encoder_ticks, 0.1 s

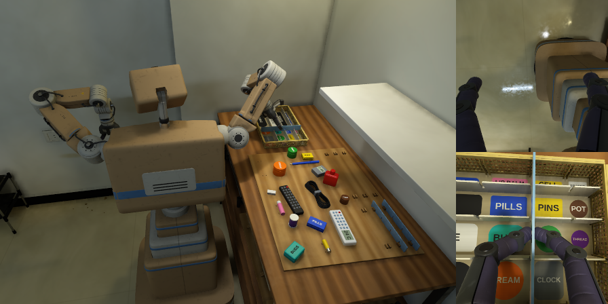R joints -17 144 6 115 -72 11 -44, 322 -580 53, -7 -56 -83, -100 7 4, 0, tips 0 -6 145, 0 7 146. L joints 132 45 -99 136 -84 28 -90, 307 271 25, 0 0 -100, 0 -100 0, 126, tips 0 75 146, 0 -74 147. Torso joints 277. Base. Camera -928 -66 882, 78 -15 -60, -18 -98 1
1855,3683,2113,3351,1224,2177,1547,0,0,-6,145,0,7,146,3545,2565,919,3591,1097,2362,1024,126,0,75,146,0,-74,147,277,0,0,2048

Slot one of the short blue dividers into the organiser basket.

1846,3680,2114,3355,1228,2167,1557,0,0,16,132,0,-25,125,3545,2565,919,3591,1097,2362,1023,126,0,75,146,0,-74,147,277,0,0,2048
